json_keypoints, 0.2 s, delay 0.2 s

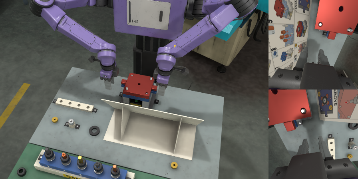R 345 -136 956, 1 0 -100, 100 -6 1, 32. L 359 124 997, 1 0 -100, -100 6 -1, 32. Base. Camera 1188 175 1975, -63 -14 -77, -22 98 0
{"right": {"points": [344.1, -136.1, 1076.3, 319.2, -134.2, 956.1, 370.9, -137.5, 956.5]}, "left": {"points": [357.9, 124.2, 1117.0, 333.5, 125.2, 996.7, 385.2, 122.2, 997.3]}, "base": [0.0, 0.0, 0.000]}

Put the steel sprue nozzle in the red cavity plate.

{"right": {"points": [357.8, -137.1, 1072.6, 331.3, -135.0, 952.8, 383.0, -138.4, 952.4]}, "left": {"points": [371.8, 123.4, 1113.3, 345.9, 124.5, 993.3, 397.6, 121.5, 993.3]}, "base": [48.6, -1.0, -0.043]}
